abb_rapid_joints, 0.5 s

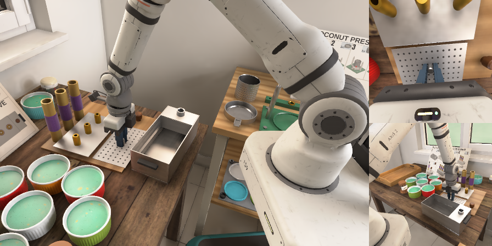R joints 30 49 108 0 23 -7, 498 -258 -13, 0 0 -100, -39 -92 0, 15. Torso joints 534. Base. Camera 418 365 561, -15 -77 -62, -99 11 9
MoveAbsJ [30.5,49.3,107.8,0.1,22.6,-7.5], vmax, fine, tool0;
g_MoveTo 15.0;
Set_torso [533.6];
Set_base [0.0,0.0,0.0];

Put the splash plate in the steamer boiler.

MoveAbsJ [30.9,36.2,113.8,0.1,29.4,-6.4], vmax, fine, tool0;
g_MoveTo 0.0;
Set_base [-0.2,0.0,0.0];
